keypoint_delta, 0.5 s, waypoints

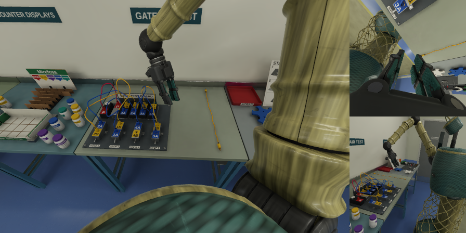R -16 387 478, 31 88 -36, 76 0 66, 28. Base. Head -30 46. Camera 670, 0 72 69, 100 0 0

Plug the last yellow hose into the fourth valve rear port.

R675610510479440426497440395 B500500500 E501500
